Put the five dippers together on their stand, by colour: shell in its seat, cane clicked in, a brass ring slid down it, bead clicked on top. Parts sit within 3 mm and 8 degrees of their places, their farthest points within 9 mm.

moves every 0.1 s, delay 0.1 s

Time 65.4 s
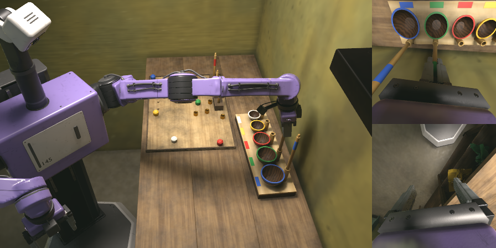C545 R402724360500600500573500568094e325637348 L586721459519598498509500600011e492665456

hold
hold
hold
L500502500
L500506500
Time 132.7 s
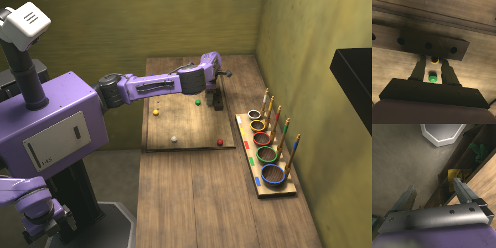C545 R402724360500600500573500568094e325637348 L521761552500600499504499400040e499674478

hold
hold
hold
L499499500500500500460
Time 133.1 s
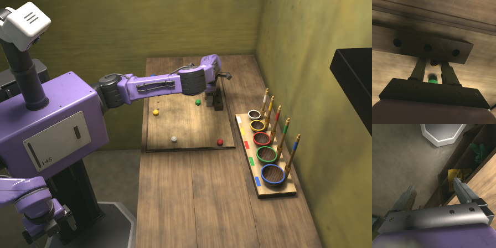C545 R402724360500600500573500568094e325637348 L521764552500600499504499400040e499675478

Le501505498
hold
L500500500
L500499499
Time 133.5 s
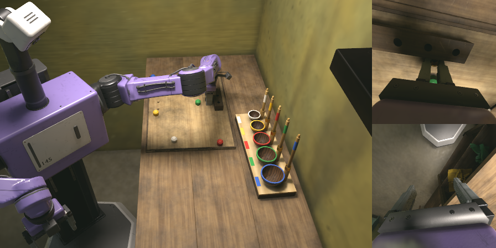C545 R402724360500600500573500568094e325637348 L521763552500600499504499400020e499676478

L500492499
L500483499
L501473497
L501469492500502500500
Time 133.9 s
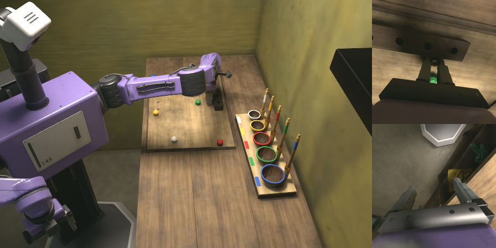C545 R402724360500600500573500568094e325637348 L521760551500600499504499400020e499675477

L503474479500506500500
L505483464500511500500e492489466
L509493448500516500500e489493454
L511501439501518501500e486497448
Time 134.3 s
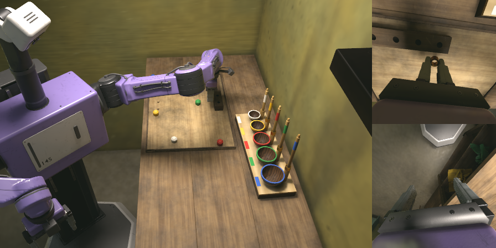C545 R402724360500600500573500568094e326637348 L523752544500600500496500400020e497670471

L509509443500517501500e487500456
L507515456500514501500
L504517473499509500500
L502516487499505500500
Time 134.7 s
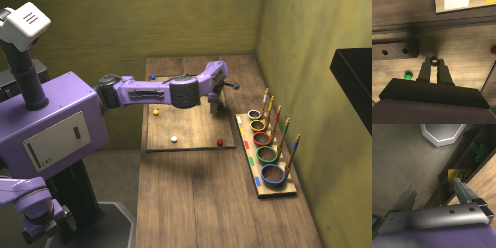C545 R402724360500600500573500568094e325637348 L526755526499600501478500403020e493669456

L501512495
L500507498500501500500
hold
hold
